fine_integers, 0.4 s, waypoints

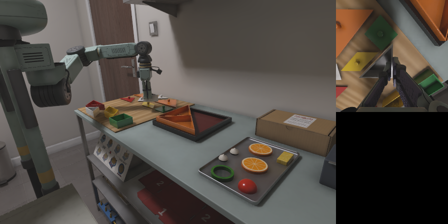R 669 -46 108, -1 1 -100, -77 -64 0, 3. Base. Camera -12 -836 369, 68 65 -33, 67 -74 -6
66909,-4603,10820,-28382,13390,132,261,0,0,0

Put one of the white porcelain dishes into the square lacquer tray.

68854,-18809,10833,-28452,13265,-5,0,2,0,-1
